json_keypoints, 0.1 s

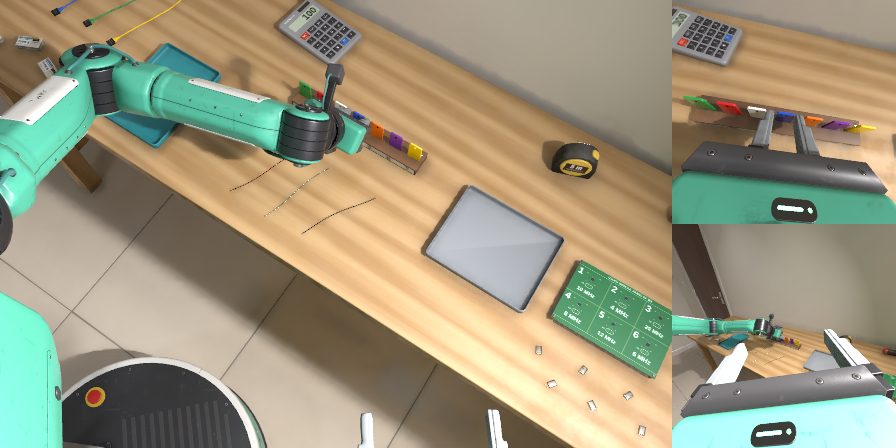R 554 -57 367, 18 98 -7, 98 -18 8, 110. L 605 494 56, 50 50 -71, 71 -71 0, 29. Camera 457 -87 975, 7 39 -92, 98 -20 0
{"right": {"points": [531.9, -174.8, 375.3, 490.1, -45.7, 361.4, 617.6, -68.7, 371.9]}, "left": {"points": [545.1, 434.1, 140.5, 622.6, 476.7, 55.7, 587.8, 511.4, 55.6]}}

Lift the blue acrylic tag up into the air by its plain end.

{"right": {"points": [531.6, -175.0, 375.3, 489.8, -45.9, 361.5, 617.3, -68.9, 372.1]}, "left": {"points": [547.3, 436.2, 136.5, 624.9, 478.7, 51.9, 590.2, 513.5, 51.7]}}
